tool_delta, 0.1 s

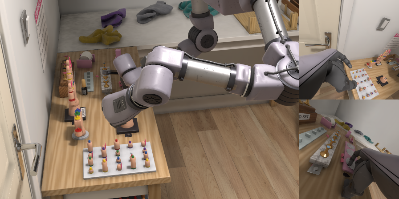R -136 945 1863, -2 98 18, 13 -17 98, 26, tips 15 18 109, 23 74 110, 5 44 74, -11 40 66, -27 38 60. L -101 638 1139, 8 69 72, 99 -16 4, 24, tips 15 -20 125, 23 -73 125, 5 -43 74, -11 -40 66, -27 -38 59. Base. Camera 949, -2 47 88, 100 5 0

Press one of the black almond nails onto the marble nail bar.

R502506503500500500501t500500501i499499500m500500500r500500500l500500500 L500500500500500500499t500500500i500500500m500500499r500500500l500500500 B500500500
